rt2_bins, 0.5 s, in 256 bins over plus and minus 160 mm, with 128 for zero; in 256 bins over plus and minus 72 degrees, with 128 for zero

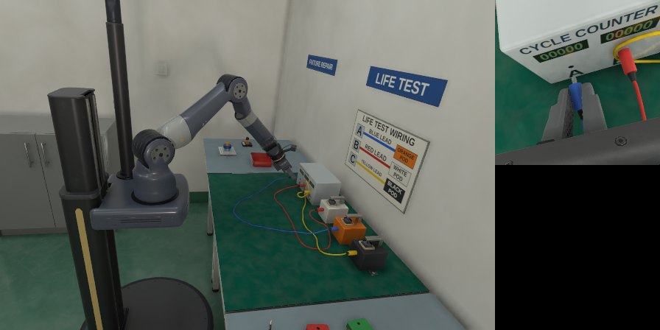R 675 266 64, 64 0 -77, 0 -100 0, 13. Base. Camera 184 -938 665, 19 89 -40, 98 -17 8

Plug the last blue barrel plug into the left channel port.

0 143 130 121 128 128 128 255 128 128 128
